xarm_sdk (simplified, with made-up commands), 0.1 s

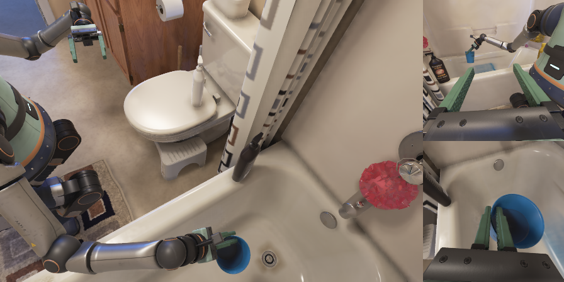R 495 -647 215, 79 -15 -60, -31 -93 -18, 10. L 370 64 378, -22 -97 -7, -98 22 2, 80. Camera 273 -712 998, 37 40 -84, 84 -54 12
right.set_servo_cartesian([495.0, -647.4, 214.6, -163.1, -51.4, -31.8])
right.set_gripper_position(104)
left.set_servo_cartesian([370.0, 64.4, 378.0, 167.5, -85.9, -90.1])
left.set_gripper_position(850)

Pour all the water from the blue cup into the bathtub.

right.set_servo_cartesian([495.5, -647.6, 212.1, -149.9, -49.8, -44.0])
right.set_gripper_position(0)
left.set_servo_cartesian([369.9, 64.7, 378.1, 167.6, -85.9, -90.1])
